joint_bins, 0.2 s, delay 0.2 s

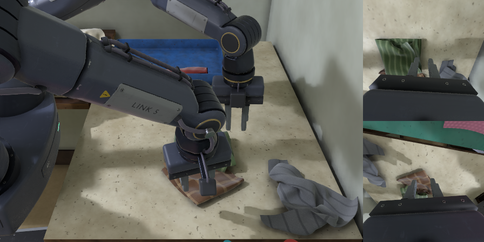R joints 25 37 26 100 -26 45 -84, 487 -201 89, 6 29 -96, -99 -12 -10, 36. L joints -10 70 31 54 -51 73 -59, 608 -19 82, 5 0 -100, 97 -22 5, 24. Torso joints 489. Base. Camera 398 -712 611, 9 80 -59, 99 -11 0

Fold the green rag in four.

130 119 126 147 119 106 127 102 128 128 128 128 128 128 128 57 128 128 128 128
